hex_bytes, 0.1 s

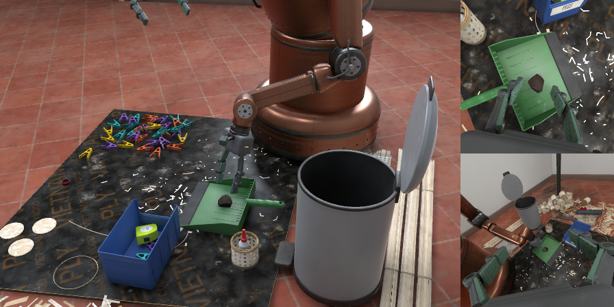R -216 454 1461, 48 54 -69, -82 -1 -58, 138. L -51 951 1246, -26 94 -21, -61 1 79, 71. Camera 1055, -2 56 83, 100 4 0

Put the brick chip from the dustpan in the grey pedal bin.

8008008008008008000007FD8048037FF7F67F37C3
